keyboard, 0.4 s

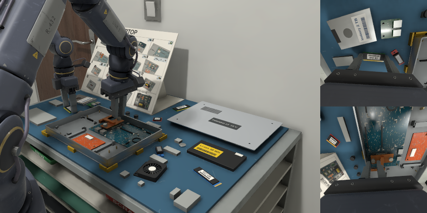R -141 375 852, -14 98 12, -66 0 -75, 18. L -341 409 993, 0 100 0, 62 0 -78, 65. Base. Camera 431, -1 39 92, 100 2 0

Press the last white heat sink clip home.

R> d1 w1 k5 l6 x18 L> x5
